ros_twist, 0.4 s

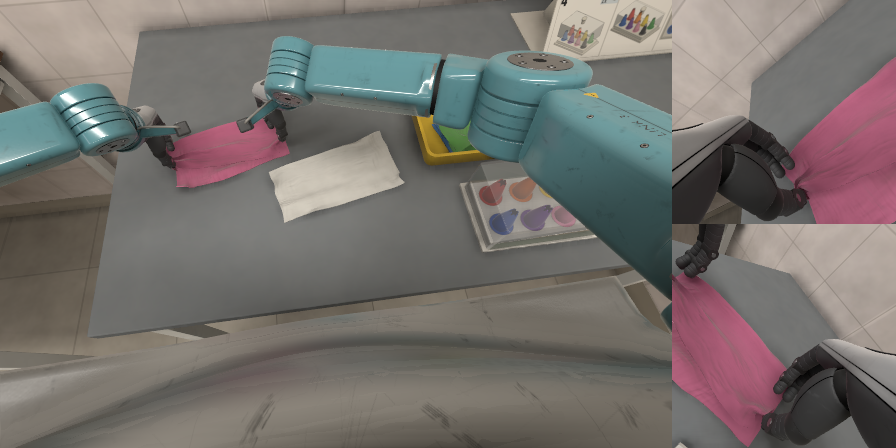R 567 42 37, -4 -1 -100, 94 35 -4, 25, tips 15 26 124, 21 66 125, 4 67 126. L 536 253 37, -3 0 -100, -97 -26 3, 25, tips 15 -27 124, 22 -66 125, 4 -67 125. Base. Head -9 66. Camera 118 -9 547, 40 -6 -91, -15 -99 0

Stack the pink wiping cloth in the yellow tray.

right_twist: {linear: {x: 0.010, y: 0.002, z: 0.048}, angular: {x: 0.02, y: -0.06, z: 0.00}}
right_gripper: {position: 0.026}
right_thumb: {thumb_x: 0.000, thumb_y: 0.000, thumb_z: 0.000}
right_index: {index_x: 0.000, index_y: 0.000, index_z: 0.000}
right_middle: {middle_x: 0.000, middle_y: 0.000, middle_z: 0.000}
left_twist: {linear: {x: 0.001, y: -0.002, z: 0.048}, angular: {x: 0.00, y: -0.08, z: 0.00}}
left_gripper: {position: 0.025}
left_thumb: {thumb_x: 0.000, thumb_y: 0.000, thumb_z: 0.000}
left_index: {index_x: 0.000, index_y: 0.000, index_z: 0.000}
left_middle: {middle_x: 0.000, middle_y: 0.000, middle_z: 0.000}
cmd_vel: {linear: {x: 0.000, y: 0.000}, angular: {z: 0.000}}
head: {pan: 0.00, tilt: 0.00}
